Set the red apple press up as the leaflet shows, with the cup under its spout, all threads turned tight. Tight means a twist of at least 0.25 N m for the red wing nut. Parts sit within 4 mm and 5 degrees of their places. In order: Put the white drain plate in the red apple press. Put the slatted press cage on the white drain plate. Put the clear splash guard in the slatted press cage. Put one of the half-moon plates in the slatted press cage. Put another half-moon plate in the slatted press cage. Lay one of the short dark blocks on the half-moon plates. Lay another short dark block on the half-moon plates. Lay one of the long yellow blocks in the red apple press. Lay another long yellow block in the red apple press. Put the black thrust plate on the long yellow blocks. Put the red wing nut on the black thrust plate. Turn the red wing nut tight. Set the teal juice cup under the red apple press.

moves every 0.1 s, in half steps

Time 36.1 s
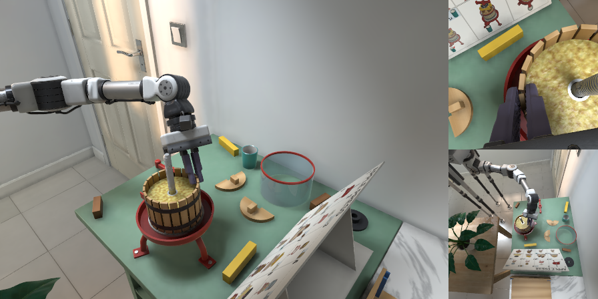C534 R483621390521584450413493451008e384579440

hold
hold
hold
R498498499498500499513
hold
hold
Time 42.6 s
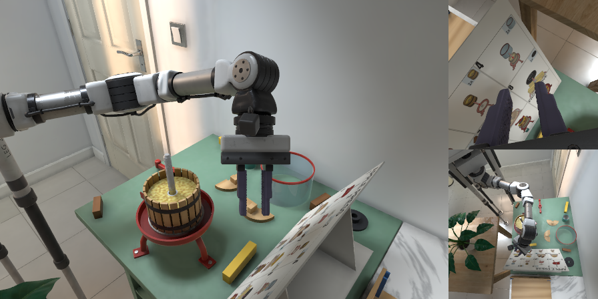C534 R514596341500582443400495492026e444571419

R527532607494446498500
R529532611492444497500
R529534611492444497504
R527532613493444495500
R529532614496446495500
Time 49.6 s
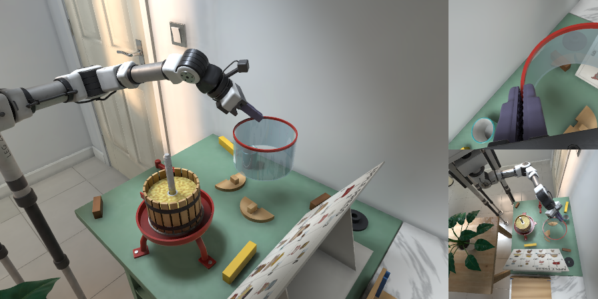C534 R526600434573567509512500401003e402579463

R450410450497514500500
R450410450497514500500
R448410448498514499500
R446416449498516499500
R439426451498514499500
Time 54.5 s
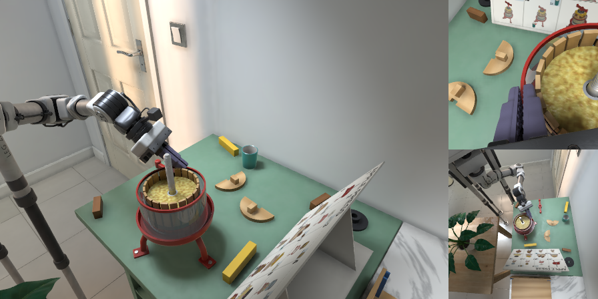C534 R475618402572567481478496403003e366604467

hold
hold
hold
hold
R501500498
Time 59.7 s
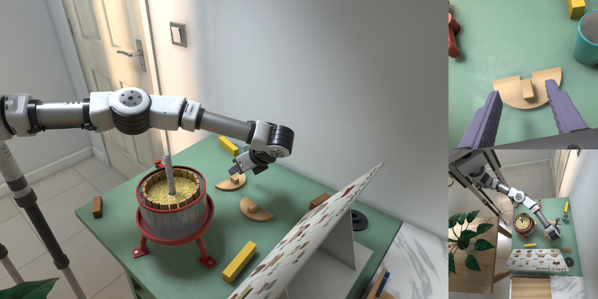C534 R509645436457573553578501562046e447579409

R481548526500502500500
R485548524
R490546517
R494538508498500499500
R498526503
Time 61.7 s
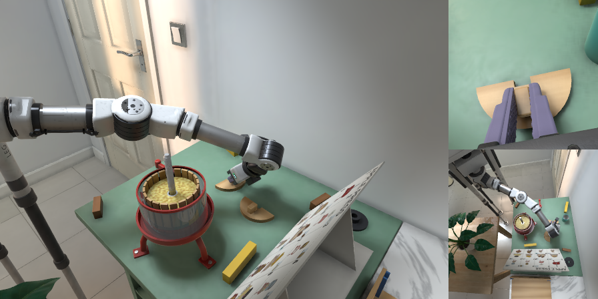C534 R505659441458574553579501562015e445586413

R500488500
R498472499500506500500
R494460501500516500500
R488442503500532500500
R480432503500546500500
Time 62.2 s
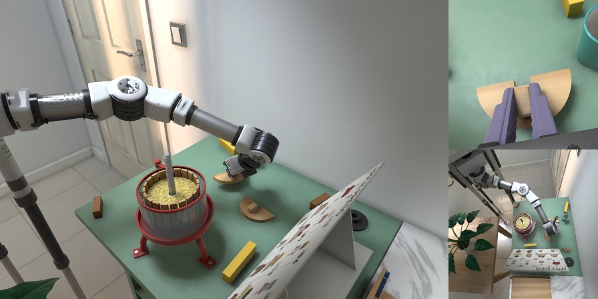C534 R504649442467574559588500548015e442577423

R477424501500558500500
R474422501500566500500
R474420499500568503500
R472420497500568503500
R473420493499570502500
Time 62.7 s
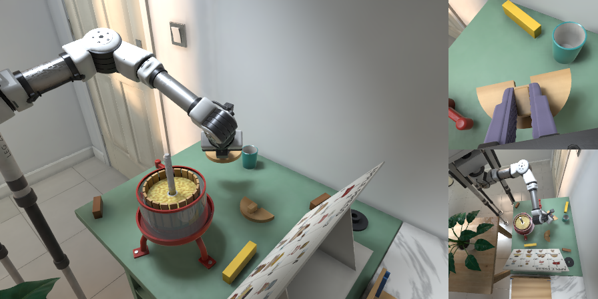C534 R498629442504574567600501493015e426553443

R473422493500570500500e407430561
R471422492500570500500e398468570
R473424490500568500500e392492573
R469432485499568502500e388510570
R464444474500568500500e391506557
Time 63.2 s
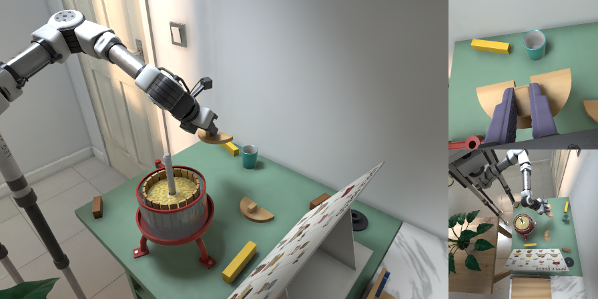C534 R491612439538575554581500442015e400544460

R457462460500570500500
R452478446502570501500
R445492436502570501500
R441500431500568500500
R440502430497568500500
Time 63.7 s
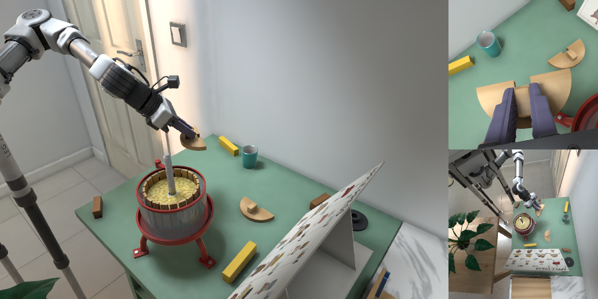C534 R477606423564574519527501404015e374544468

R439504427499570502500e410502509
R440502425499570502500e420496502
R444504423499570502500e435494498
R459502419499570502500
R474502415499570502500
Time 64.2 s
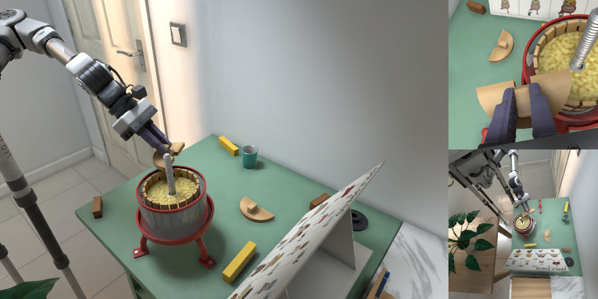C534 R464605404563574478467501406015e356543469

R492502415499564502500
R501502422499558502500
R506502440499544502500
R503500461499528502500
R501500481500514500500
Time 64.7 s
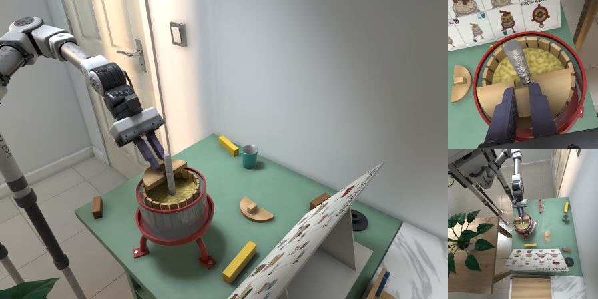C534 R464606388549575455434499425015e365549470

hold
R500500500
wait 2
R501500498
R504500498
R505502496
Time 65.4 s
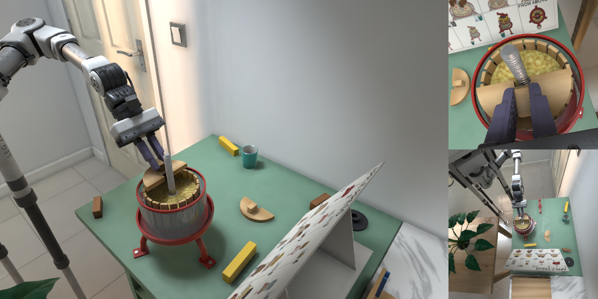C534 R465606388549575455433500426015e367549470

R506506495
R503510495
R502516497
R500522500
R500526500
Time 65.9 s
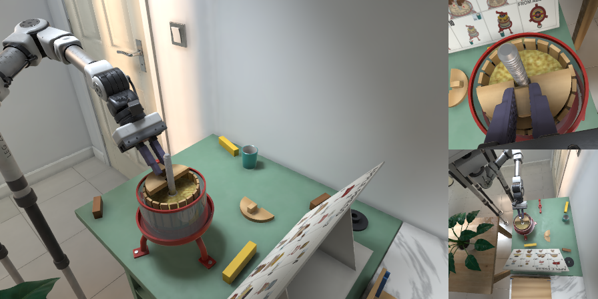C534 R466608387549575455433500426015e369550470

R500526500
R498524499
R500522500
R500518500
R500512500
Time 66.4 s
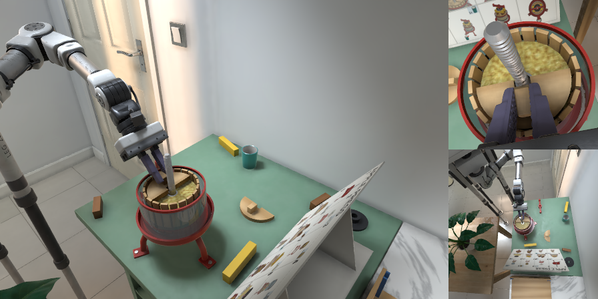C534 R465615387549575455433500426015e370552471

R500508500
hold
hold
R500502500500500500512
hold
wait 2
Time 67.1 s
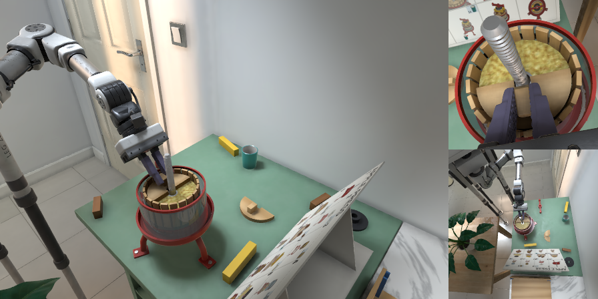C534 R465616387549574455433499426015e370553471

hold
hold
hold
R500492500
R499484502
R495468504
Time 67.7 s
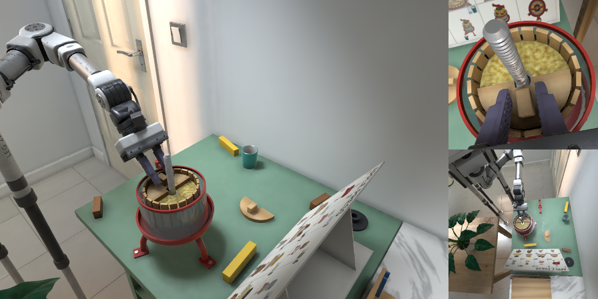C534 R465614387549574455433499426027e370552471

R491454509
R485442514
R480442518
R481454516
R487468511
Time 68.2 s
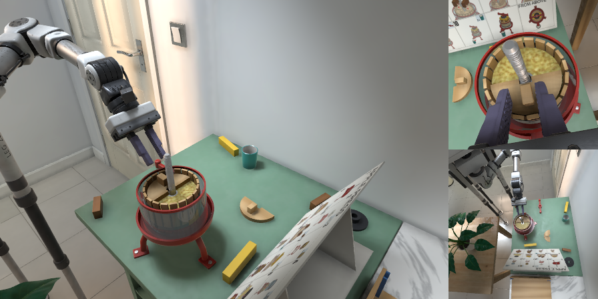C534 R462602390549574455433500426027e361549471

R494484505
hold
hold
hold
B500501500
B499506498
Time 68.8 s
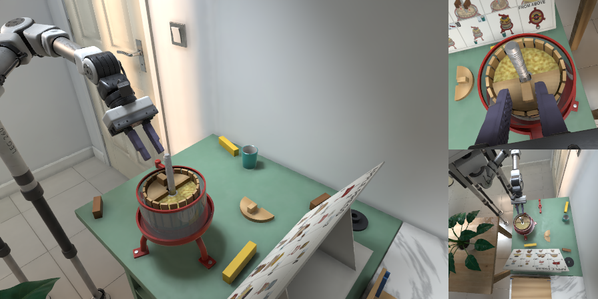C534 R461600391549574455433499426027e360549471

B498513495
B497520492
R500500503 B497526490
B497532488
B496537486
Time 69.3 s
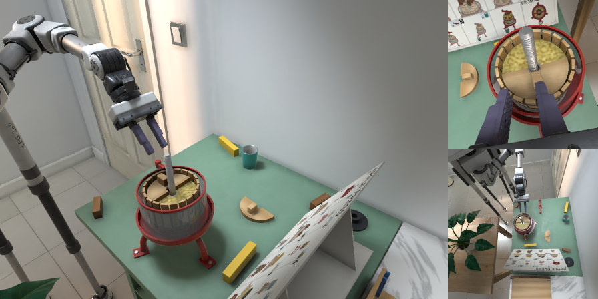C534 R462600397548574453431500428027e363549479

B496540485
B496542484
B496543484
B495543484
B495542484
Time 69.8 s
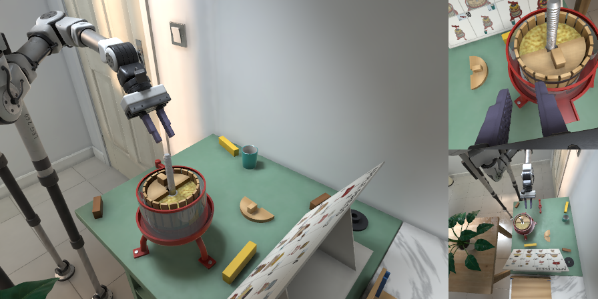C534 R464600411545574450426499432027e370549497

B496540484
B496537486
B496533488
B497527490
B498521492
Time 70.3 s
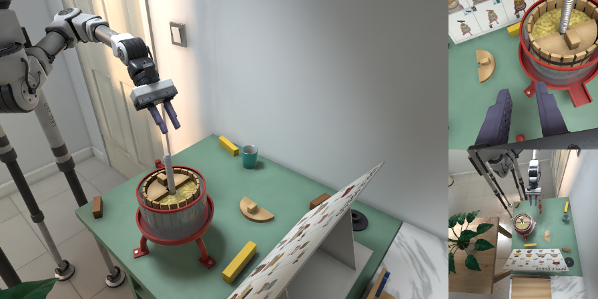C534 R467600421543574448423499436027e377549512

B499514495
B499507497
B500504498
B503508496
B506516493
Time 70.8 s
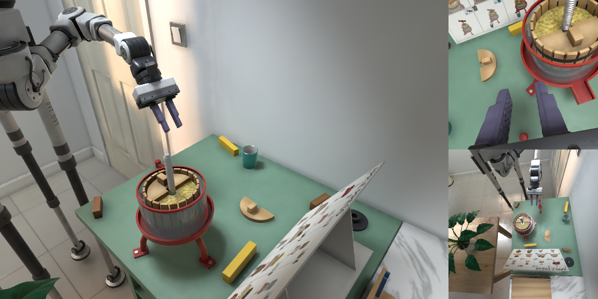C534 R468599422542574448423500436027e379549515

B509524489
B511531486
B513536483
B514540481
B515541481
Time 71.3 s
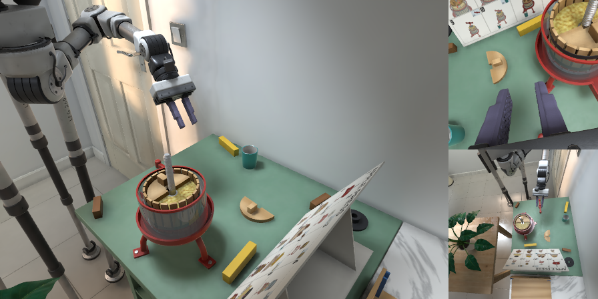C534 R477600427540574446420499440027e393549524

B515542481
B514540481
B513537482
B512532484
B510527488
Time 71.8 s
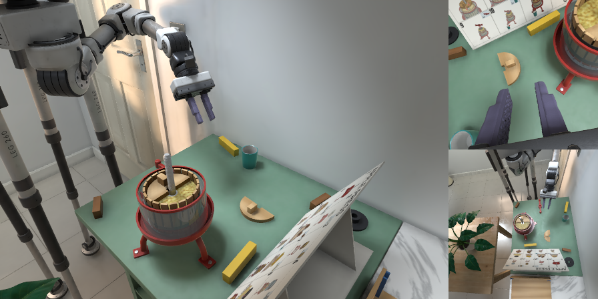C534 R490600432536574443416499446027e412549535

B507520491
B504512494
hold
hold
hold
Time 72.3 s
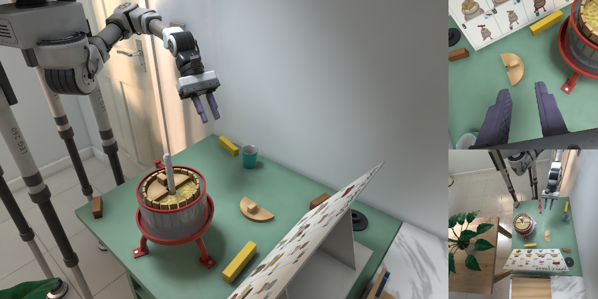C534 R492600433535574443415499447027e417549537

hold
hold
R505508496502492501500
R511516491505482503503
R523530482510466507500e551456470
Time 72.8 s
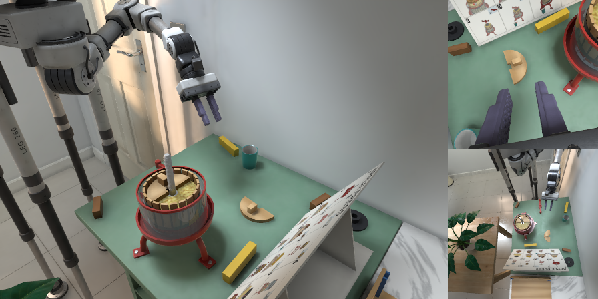C534 R494601432537575446418499443027e419545536

R531542478512452511507e581480462
R538552471512440514500e613514455
R540556467511432515510e628512434
R540558465510428517500e632500412
R539558466510428520503e624496399
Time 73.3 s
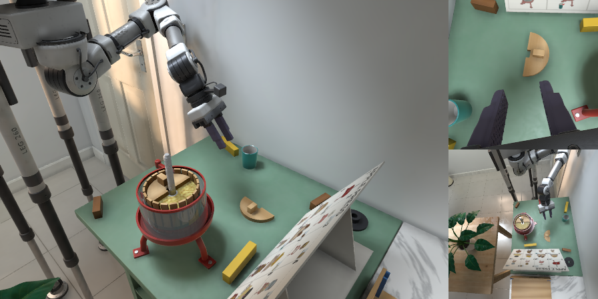C534 R504616424546586480462499407040e446544522

R537558465508428520500
R534558466505428521503
R533558464502430521500
R532558462499430522504
R532558459495430521500
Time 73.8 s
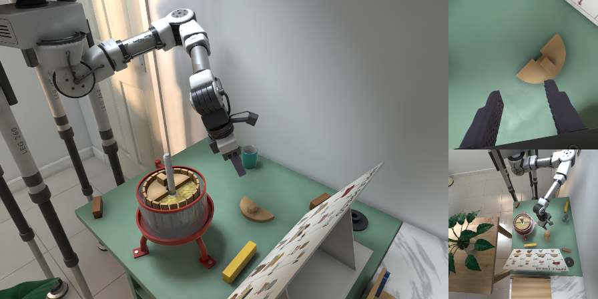C534 R512631415532595508523501403047e470550496

R529558459492430521500
R528554461492436519500
R526548464491444516503
R520534472491458509500
R512522484494472505500
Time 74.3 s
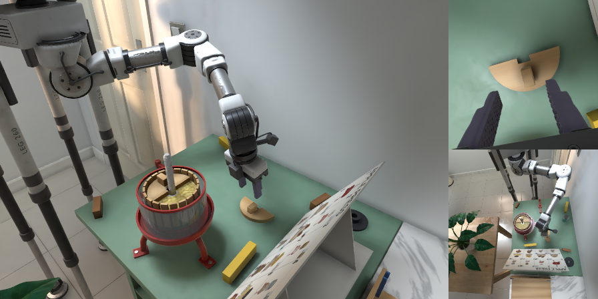C534 R518643407513598513566501425050e479562481

R506510492496486502500
hold
hold
hold
R500506500500500500485
R502516501
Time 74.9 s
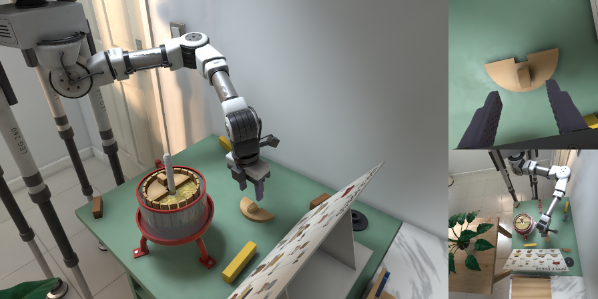C534 R519644406512599512569501427050e480564480

R503530502
R505542503
R503550502
R503550502
R503542502
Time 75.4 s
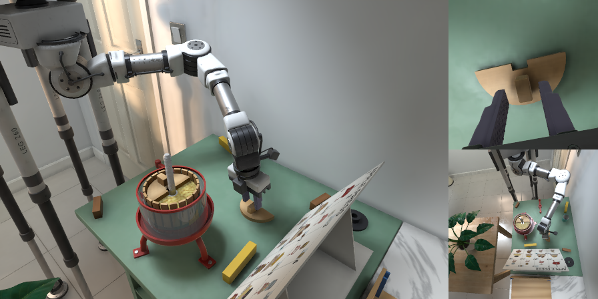C534 R520654407512599512569501427035e480569479

R502534501
R502524501
R500514500
R500506500
hold
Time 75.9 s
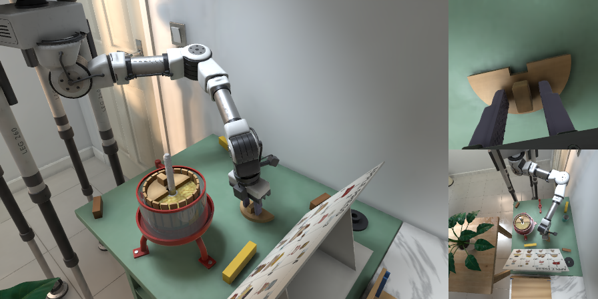C534 R520660407512599512569501427035e481572478

hold
R500500500500502500472
hold
hold
hold
hold
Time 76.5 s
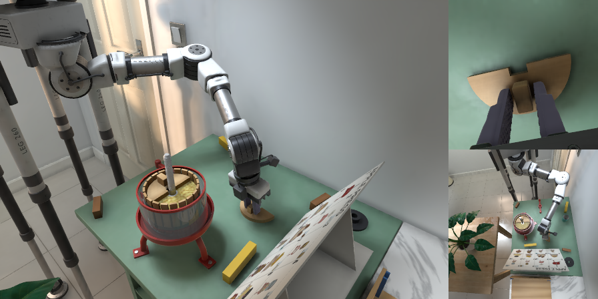C534 R520660407512599512568501427017e481572478

hold
hold
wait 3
R500494500
R498486499
R498476496500508500500
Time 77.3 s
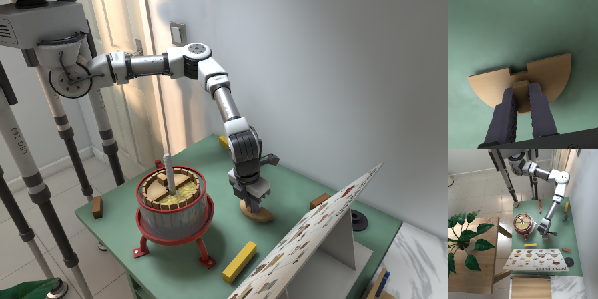C534 R520658407512599512568501427015e481572479

R499468492500518500500
R499462487500534500500
R497458480500548500500
R493458475500562500500
R494458471500568500500
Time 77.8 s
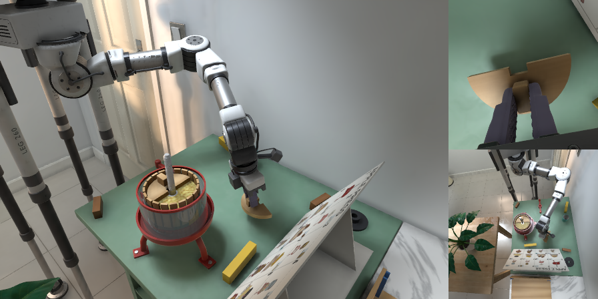C534 R519649403515599507540501409015e480566479

R494460471500572500500
R494460471500572500500
R492460470500572500500
R489460470500572500500
R491460471500572500500
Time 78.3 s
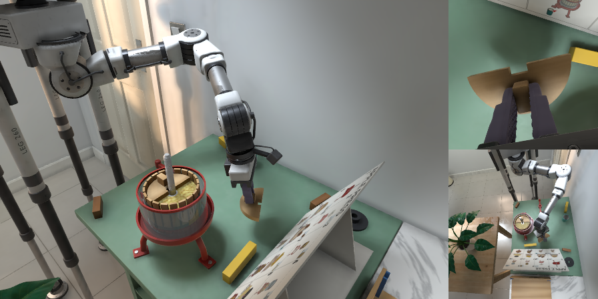C534 R517639395516599497479500402015e479561480

R491460471502572501500
R492460470500572500500
R489460470500572500500
R490460473500572500500
R488460472500572500500
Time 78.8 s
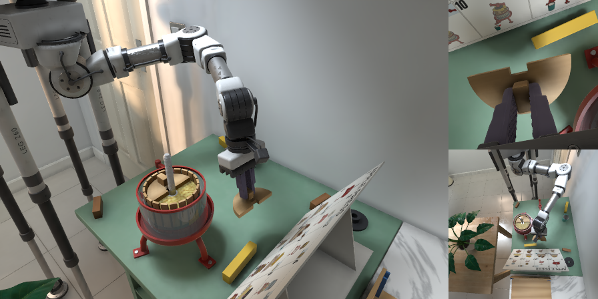C534 R515628388510599487421500439015e479559479

R489460470500574500500
R489460470500574500500
R490460473502572501500
R489460475500572500500
R489460475500572500500
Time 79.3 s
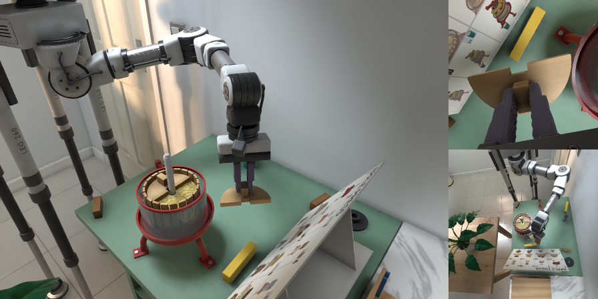C534 R512619381501599484400499492015e481558475

R489460475500572500500
R489460475500572500500
R487462476500572500500
R480468480500574500500
R473476486500574500500
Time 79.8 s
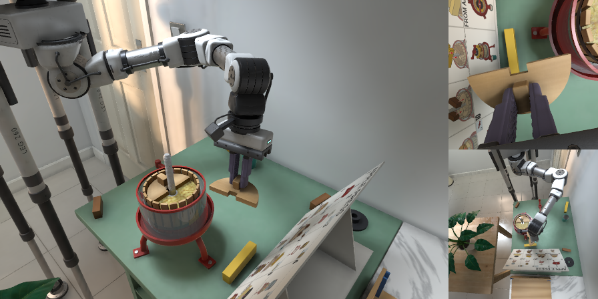C534 R508609375489599486419499558015e482558467

R463486493500572500500
R456494500500572500500
R452498505502572501500
R451500507502572501500
R449500506500572500500
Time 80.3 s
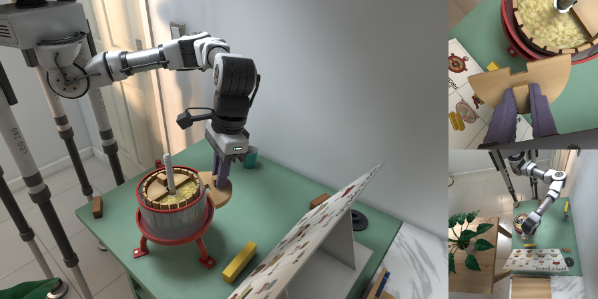C534 R497607375483598495469499595015e483559463

R449500506500572500500
R452500505502572501500
R452500505502572501500
R452500505500572500500e499482492
R452500505500572500500e497476493
